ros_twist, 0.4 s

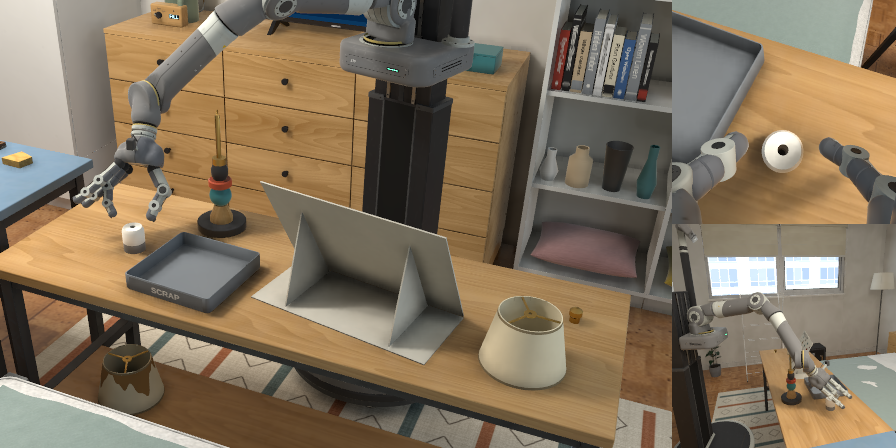R 784 -213 101, 54 29 -79, 50 -86 2, 70, tips 0 -48 176, 30 122 160, 0 46 178, -30 124 157. Base. Camera 1821 1106 940, -72 -51 -47, -59 81 3

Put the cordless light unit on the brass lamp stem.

twist: {linear: {x: 0.000, y: -0.002, z: -0.107}, angular: {x: 0.00, y: 0.00, z: 0.00}}
gripper: {position: 0.053}
thumb: {thumb_x: 0.000, thumb_y: 0.024, thumb_z: -0.002}
index: {index_x: 0.000, index_y: -0.007, index_z: 0.006}
middle: {middle_x: 0.000, middle_y: -0.032, middle_z: -0.005}
ring: {ring_x: 0.000, ring_y: -0.003, ring_z: 0.003}
cmd_vel: {linear: {x: 0.000, y: 0.000}, angular: {z: 0.000}}
